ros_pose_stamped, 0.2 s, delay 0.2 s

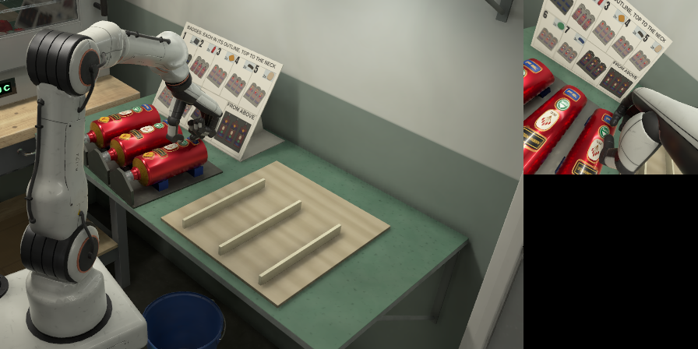R 519 297 104, -21 -1 -98, 97 8 -21, 9, tips 24 45 154, 25 89 156, 9 61 105, -14 59 92, -31 57 81. Base. Camera -223 -925 949, 53 64 -55, 80 -60 7
pose: {position: {x: 0.5194, y: 0.2973, z: 0.1044}, orientation: {x: -0.674, y: -0.731, z: 0.076, w: 0.072}}
gripper: {position: 0.0093}
thumb: {thumb_x: 0.0245, thumb_y: 0.0445, thumb_z: 0.1545}
index: {index_x: 0.0248, index_y: 0.0888, index_z: 0.1564}
middle: {middle_x: 0.0093, middle_y: 0.0613, middle_z: 0.1053}
ring: {ring_x: -0.0141, ring_y: 0.0591, ring_z: 0.0917}
little: {little_x: -0.0306, little_y: 0.0566, little_z: 0.0811}
base: {forward: 0.0000, left: 0.0000, turn_left: 0.000}

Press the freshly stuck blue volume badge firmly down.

pose: {position: {x: 0.5197, y: 0.2977, z: 0.1045}, orientation: {x: -0.674, y: -0.731, z: 0.076, w: 0.073}}
gripper: {position: 0.0089}
thumb: {thumb_x: 0.0246, thumb_y: 0.0446, thumb_z: 0.1545}
index: {index_x: 0.0247, index_y: 0.0886, index_z: 0.1563}
middle: {middle_x: 0.0093, middle_y: 0.0615, middle_z: 0.1057}
ring: {ring_x: -0.0141, ring_y: 0.0583, ring_z: 0.0931}
little: {little_x: -0.0299, little_y: 0.0565, little_z: 0.0837}
base: {forward: -0.0001, left: 0.0001, turn_left: 0.000}
